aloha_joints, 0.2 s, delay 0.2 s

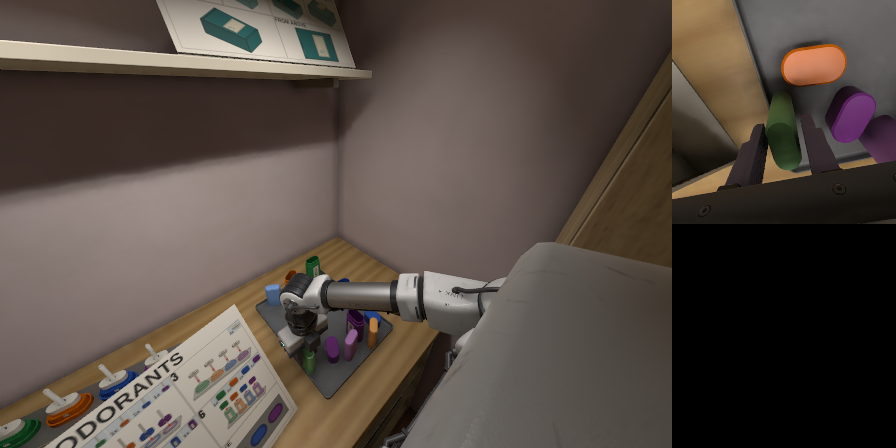R joints 100 106 -102 130 -86 71 28, 531 -227 65, 0 0 -100, -1 -100 0, 34. Torso joints 684. Base. Head -42 31. Camera 237 -61 650, 64 -58 -51, -67 -74 0
[1.753, 1.841, -1.785, 2.265, -1.495, 1.235, 0.482, 0.31, 0.684, 0.000, 0.000, 0.000, -0.740, 0.534]

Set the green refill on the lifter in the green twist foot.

[1.761, 1.852, -1.764, 2.268, -1.474, 1.243, 0.475, 0.19, 0.685, 0.000, 0.000, 0.000, -0.740, 0.534]
